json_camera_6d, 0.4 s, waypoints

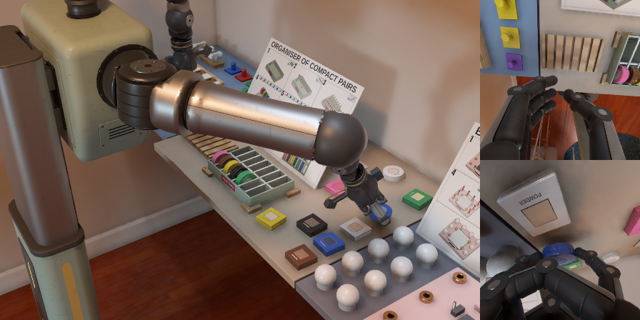R 338 125 1580, 47 56 68, -34 -60 73, 48, tips 0 -35 139, 23 -44 48, 0 31 147, -23 -45 45. L -157 -189 1859, 3 84 55, 54 45 -72, 10, tips 0 15 145, 23 -13 147, 0 -13 147, -23 -13 146. Base. Camera 1020, -3 -84 -55
{"right": {"position": [0.338, 0.125, 1.580], "rotation": [-0.814, 0.573, 0.094, -0.338, -0.600, 0.725], "gripper": 0.048, "thumb": [0.000, -0.035, 0.139], "index": [0.023, -0.044, 0.048], "middle": [0.000, 0.031, 0.147], "ring": [-0.023, -0.045, 0.045]}, "left": {"position": [-0.157, -0.189, 1.859], "rotation": [0.843, -0.317, 0.435, 0.537, 0.447, -0.715], "gripper": 0.010, "thumb": [0.000, 0.015, 0.145], "index": [0.023, -0.013, 0.147], "middle": [0.000, -0.013, 0.147], "ring": [-0.023, -0.013, 0.146]}, "base": [0.000, 0.000, 0.000]}

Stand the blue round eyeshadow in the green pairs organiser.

{"right": {"position": [0.283, 0.092, 1.586], "rotation": [-0.954, 0.269, 0.132, -0.120, -0.746, 0.654], "gripper": 0.034, "thumb": [0.000, -0.031, 0.138], "index": [0.023, -0.043, 0.048], "middle": [0.000, 0.019, 0.144], "ring": [-0.023, -0.044, 0.044]}, "left": {"position": [-0.157, -0.189, 1.859], "rotation": [0.843, -0.317, 0.435, 0.537, 0.447, -0.715], "gripper": 0.010, "thumb": [0.000, 0.014, 0.145], "index": [0.023, -0.013, 0.147], "middle": [0.000, -0.013, 0.147], "ring": [-0.023, -0.012, 0.146]}, "base": [0.000, 0.000, 0.000]}
